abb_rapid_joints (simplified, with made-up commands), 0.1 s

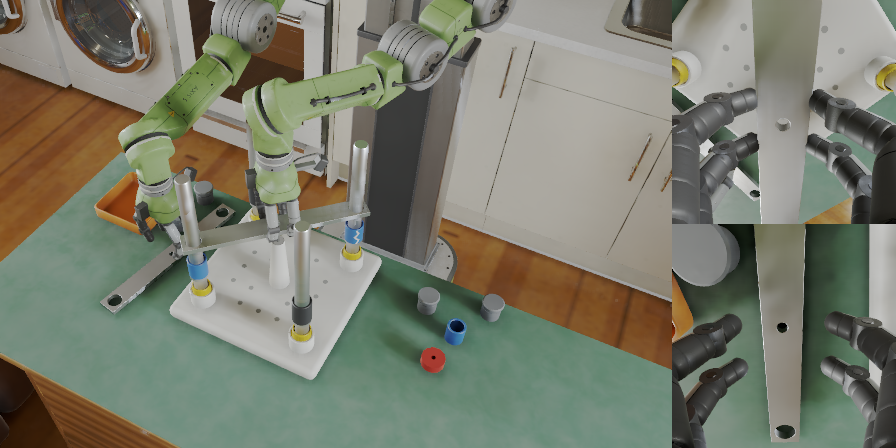R joints 4 25 23 32 151 97 67, 593 -236 54, -1 1 -100, 18 98 0, 57, tips 18 -37 146, 18 37 147, -18 36 146, -18 -37 146. L joints -22 18 40 44 134 129 21, 566 -2 196, 0 0 -100, 71 71 0, 32, tips 19 23 146, 18 -25 146, -18 -25 146, -18 23 146. Torso joints 846. Base. Camera 1264 419 1081, -62 -27 -74, -44 90 4
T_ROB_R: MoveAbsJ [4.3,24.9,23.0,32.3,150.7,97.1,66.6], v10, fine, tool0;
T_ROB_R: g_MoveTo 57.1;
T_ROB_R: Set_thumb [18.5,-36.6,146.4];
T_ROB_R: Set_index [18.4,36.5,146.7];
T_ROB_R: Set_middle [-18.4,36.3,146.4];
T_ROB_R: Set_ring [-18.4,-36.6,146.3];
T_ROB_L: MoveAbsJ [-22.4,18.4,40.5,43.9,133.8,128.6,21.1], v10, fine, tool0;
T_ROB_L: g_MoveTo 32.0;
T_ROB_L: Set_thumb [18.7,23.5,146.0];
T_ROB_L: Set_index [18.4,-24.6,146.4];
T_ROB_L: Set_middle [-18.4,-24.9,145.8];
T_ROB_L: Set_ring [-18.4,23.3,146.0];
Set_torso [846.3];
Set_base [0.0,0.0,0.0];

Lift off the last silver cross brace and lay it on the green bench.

T_ROB_R: MoveAbsJ [4.3,24.8,23.1,32.4,150.7,97.1,66.5], v10, fine, tool0;
T_ROB_R: g_MoveTo 57.7;
T_ROB_R: Set_thumb [18.5,-36.8,146.4];
T_ROB_R: Set_index [18.4,36.9,146.7];
T_ROB_R: Set_middle [-18.4,36.7,146.4];
T_ROB_R: Set_ring [-18.4,-36.9,146.3];
T_ROB_L: MoveAbsJ [-22.5,18.0,46.3,42.6,129.1,135.7,16.5], v300, fine, tool0;
T_ROB_L: g_MoveTo 17.3;
T_ROB_L: Set_thumb [18.7,5.9,140.1];
T_ROB_L: Set_index [18.4,2.4,135.8];
T_ROB_L: Set_middle [-18.4,0.8,136.4];
T_ROB_L: Set_ring [-18.4,-2.5,135.6];
Set_base [-0.1,0.0,0.0];
